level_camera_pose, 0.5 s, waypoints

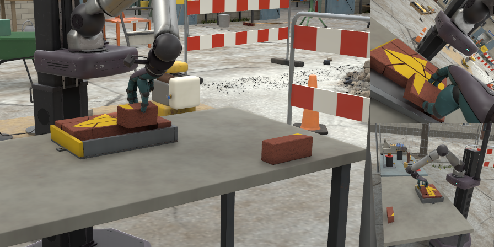R -139 413 1800, -8 99 13, -53 -15 83, 42, tips 15 18 124, 24 75 126, 7 75 125, -10 43 56, -22 42 51. Base. Camera 1340, 0 25 97, 100 0 0
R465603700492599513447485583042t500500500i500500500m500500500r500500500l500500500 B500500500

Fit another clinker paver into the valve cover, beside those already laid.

R465614701492599512447485583027t504535489i498481495m499482494
